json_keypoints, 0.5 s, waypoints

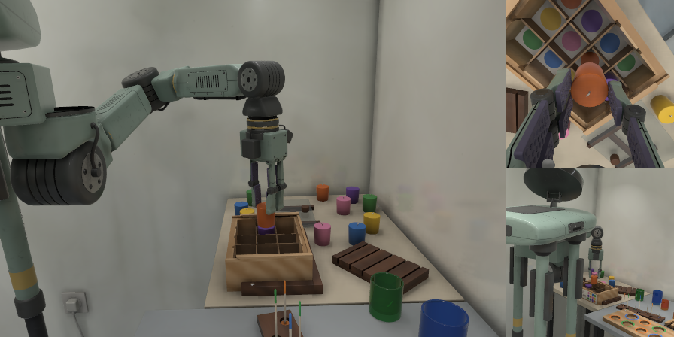R 590 -31 130, 0 0 -100, -40 92 -1, 37. Base. Camera 301 -653 386, 37 89 -26, 92 -40 -4
{"arm": {"points": [589.1, -30.5, 250.3, 601.0, -57.1, 130.4, 578.1, -5.1, 130.1]}, "base": [0.0, 0.0, 0.000]}

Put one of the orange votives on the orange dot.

{"arm": {"points": [589.7, -31.3, 224.9, 600.5, -55.4, 105.0, 579.9, -8.5, 104.7]}}
